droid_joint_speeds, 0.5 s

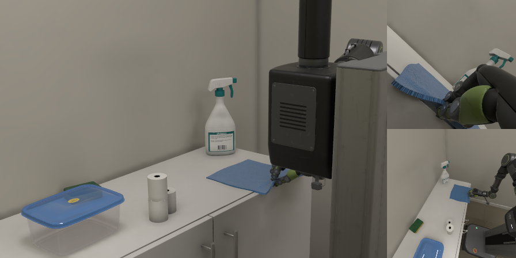R joints 139 70 -43 127 -70 78 -23, 325 -289 18, 62 1 -79, 79 0 62, 5, tips 23 42 114, 24 57 111, 7 70 114, -11 69 111, -28 71 99. Torso joints 779. Camera -538 1004 607, 65 -71 -27, -74 -67 -3

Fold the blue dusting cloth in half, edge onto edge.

[0.27, -0.79, 0.06, 0.32, 0.63, -0.76, 0.28, 1.00, 0.000, 0.000, 0.000, 0.000, 0.000, 0.000, 0.000, 0.000, 0.000, 0.000, 0.000, 0.000, 0.000, 0.000, 0.000, 0.000]
